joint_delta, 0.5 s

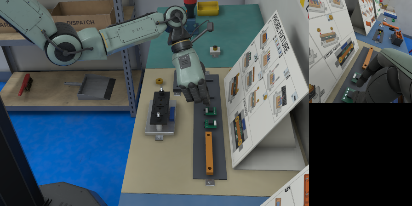R joints -44 24 70 -41 -95 119, 604 288 64, 32 10 -94, 30 -95 0, 2, tips 20 41 148, 22 71 149, 8 52 88, -13 48 79. Torso joints 723. Camera 841 -585 771, -34 71 -62, 92 37 -8

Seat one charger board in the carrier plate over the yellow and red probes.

R501506483500505510507t500495501i499506501m500500500r500500501
